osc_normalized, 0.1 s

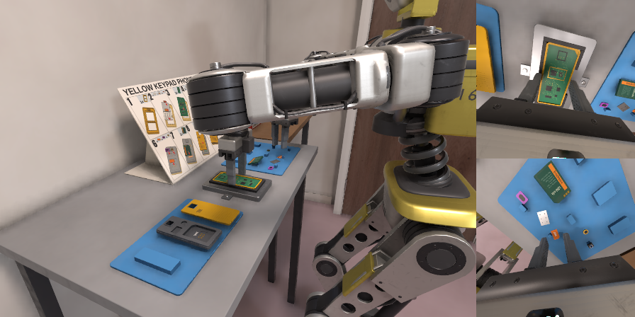R 336 -146 52, 0 0 -100, 86 -52 0, 30. L 401 87 32, 0 0 -100, -8 -100 0, 55. Base. Camera 157 700 362, 33 -86 -39, -93 -35 -2

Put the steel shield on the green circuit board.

[0.003, 0.042, -0.025, 0.000, 0.000, 0.000, 0.45, 0.000, 0.050, 0.037, 0.000, 0.000, 0.000, 0.00, 0.000, 0.000, 0.000]
